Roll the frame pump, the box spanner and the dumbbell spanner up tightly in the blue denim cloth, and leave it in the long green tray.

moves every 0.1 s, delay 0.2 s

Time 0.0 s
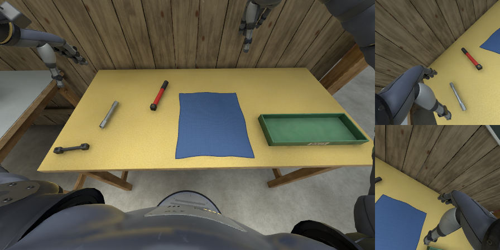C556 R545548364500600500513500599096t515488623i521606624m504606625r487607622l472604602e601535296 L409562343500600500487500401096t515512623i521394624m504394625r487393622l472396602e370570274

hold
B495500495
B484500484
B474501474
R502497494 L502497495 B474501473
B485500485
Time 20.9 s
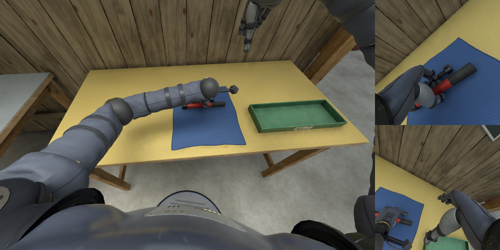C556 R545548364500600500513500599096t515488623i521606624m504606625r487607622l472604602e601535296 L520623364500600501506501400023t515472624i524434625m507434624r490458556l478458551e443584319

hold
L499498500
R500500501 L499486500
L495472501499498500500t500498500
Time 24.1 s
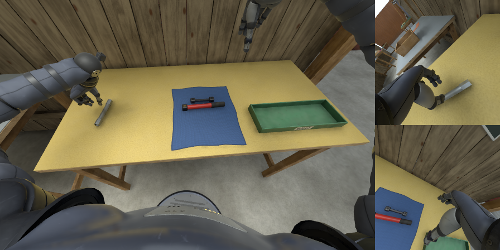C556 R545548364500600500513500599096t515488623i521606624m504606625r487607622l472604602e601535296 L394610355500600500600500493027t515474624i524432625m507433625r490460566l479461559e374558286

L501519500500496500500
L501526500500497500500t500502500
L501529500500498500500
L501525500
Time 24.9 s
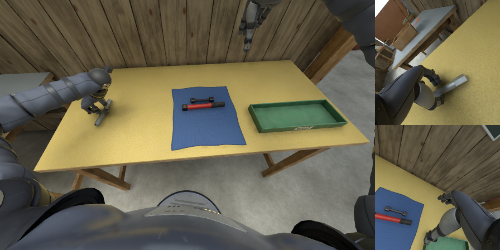C556 R545548364500600500513500599096t515488623i521606624m504606625r487607622l472604602e601535296 L394625355500600500600500498032t515477624i524430625m507430625r490460566l479461559e376563288

L500501500
Lt500496500i500504500m500504500
Lt500492500i500507500m500507500
Lt500495500i499501500m500502500
Lt501491498i499502499m500502499r500500497l500499498
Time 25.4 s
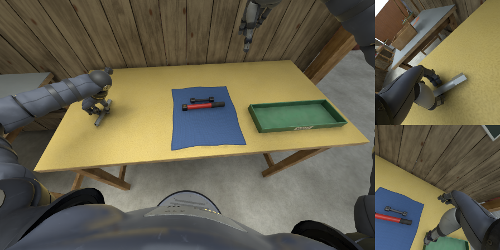C556 R545548364500600500513500599096t515488623i521606624m504606625r487607622l472604602e601535296 L394625355500600500600500498027t515475624i524434625m507433625r490460566l479461559e376563288

Lt501487497i499505499m499505498l501500497
Lr500500497l501500497
Lr500500497l501499498
Lr500500497l501500498
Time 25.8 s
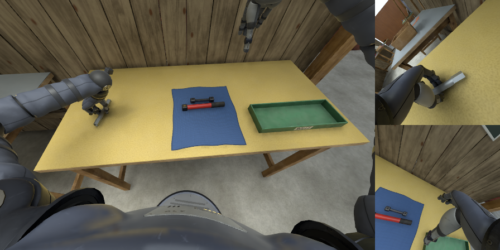C556 R545548364500600500513500599096t515488623i521606624m504606625r487607622l472604602e601535296 L394625355500600500600500498019t515469624i523436625m506435625r490460563l479461557e376563288

Li500505499m500505499r500500497l500500498
Lr500500497l500500498
hold
Lr500499498l500499498
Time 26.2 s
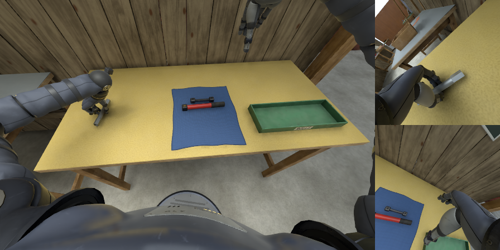C556 R545548364500600500513500599096t515488623i521606624m504606625r487607622l472604602e601535296 L394625355500600500600500498018t515469624i524436625m506436625r490460559l479461554e376563288

L500498500
L500487500
L503475501500501500500t500490497r500499499l500499499
L514469504500505500500e501490504
L527470507500509500500e506491511
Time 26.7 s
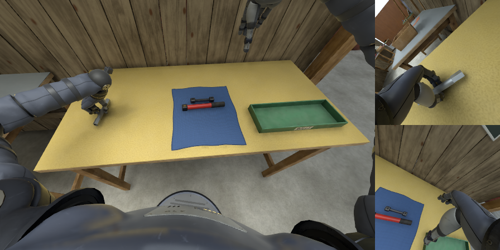C556 R545548364500600500513500599096t515488623i521606624m504606625r487607622l472604602e601535296 L395622354500600500600500497018t515469624i524436625m506436625r490459558l479460552e376562288

L540481509500513500500t500491498m500505498r499499499e512496518
L547494512500516500500
L550499513500517500500
L551499512500517500500
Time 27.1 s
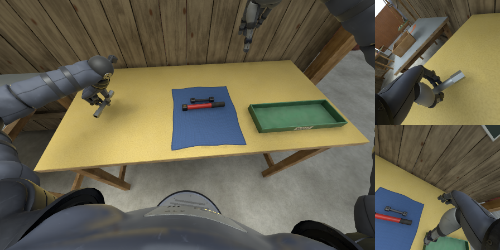C556 R545548364500600500513500599096t515488623i521606624m504606625r487607622l472604602e601535296 L408612358500600500598500481018t515469624i524436625m506436625r490458556l478459551e380560295

L551499512500518500500
L551499512500518500500
L550499512500517500500e524499521
L550500512500517499500
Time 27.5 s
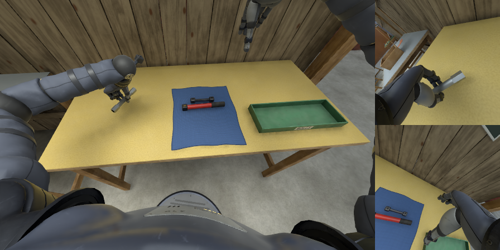C556 R545547364500600500513500599096t515488623i521606624m504606625r487607622l472604602e601534296 L431612363500600499590500456018t515469624i524436625m506436625r490458556l478459551e391562305

L551500512500517499500
L551500512501517500500
L550499512501517500500
L550499512500518499500e528497515
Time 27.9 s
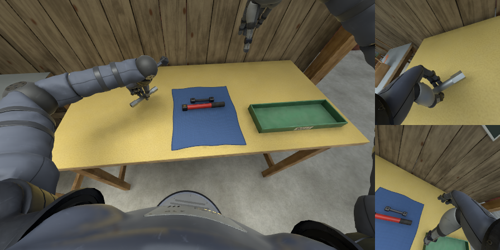C556 R545548364500600500513500599096t515488623i521606624m504606625r487607622l472604602e601535296 L453612369500600499575500434018t515469624i524436625m506436625r490458556l478459551e404563314

L550498512500518499500e529496514
L550498511501517500500e532498513
L551499512501517500500e532499511
L551499512500517499500e534500510
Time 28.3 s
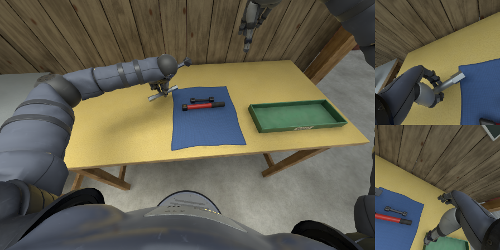C556 R545548364500600500513500599096t515488623i521606624m504606625r487607622l472604602e601535296 L476612374500600499554499416018t515469624i524436625m506436625r490458556l478459551e418562321

L550500512500517499500e533499508
L550499512500518499500e535499507
L550499511501518500500e535499505
L548503511501516500500e536500503
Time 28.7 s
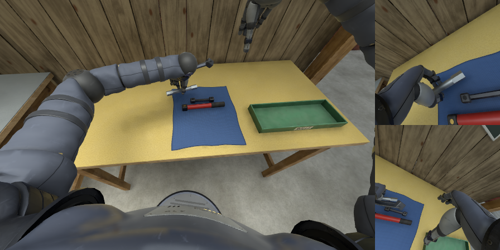C556 R545548364500600500513500599096t515488623i521606624m504606625r487607622l472604602e601535296 L498612380500600499530499405018t515469624i524436625m506436625r490458556l478459551e433562324

L536514509500512499500i499505498r500499499e527506500
L523526505500508499500e518513498
L510529502501504499500e509513498
L502524500e503512498
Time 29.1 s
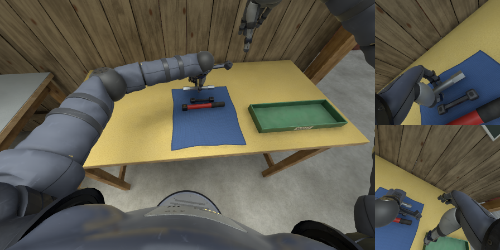C556 R545548364500600500513500599096t515488623i521606624m504606625r487607622l472604602e600535296 L517616384500600499509499400018t515469624i524437625m506436625r490457556l478459551e446564325

L499513494
L500503487500500500500
L500499486
L501499487
